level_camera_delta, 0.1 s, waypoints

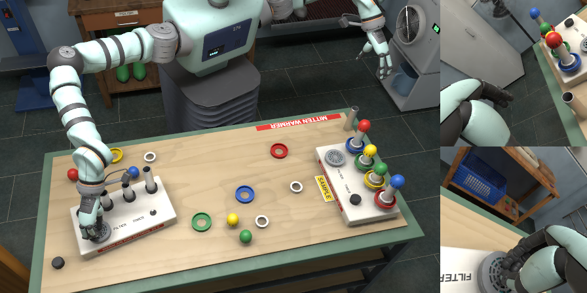R -313 874 420, 1 100 -1, -27 -1 -96, 2, tips 13 34 103, 19 48 104, 5 50 104. L 457 734 886, 0 100 0, -53 0 85, 81, tips 13 10 103, 18 -89 104, 3 -90 105. Base. Camera 1806, 0 79 62, 100 0 0

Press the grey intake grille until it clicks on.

R500506500501501501523t499483504i502510503m500504503 L499499498500500500500 B500500500
